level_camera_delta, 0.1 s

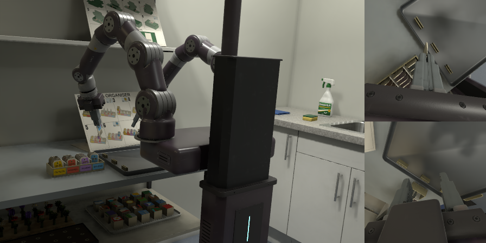R -179 330 1589, -38 90 -19, 92 35 -18, 50. L -340 286 1447, 18 92 36, 98 -13 -16, 1. Base. Camera 475, 1 18 98, 100 -5 0

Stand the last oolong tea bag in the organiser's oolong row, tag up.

R570525515515480481500 L506514471485541520499 B500500500
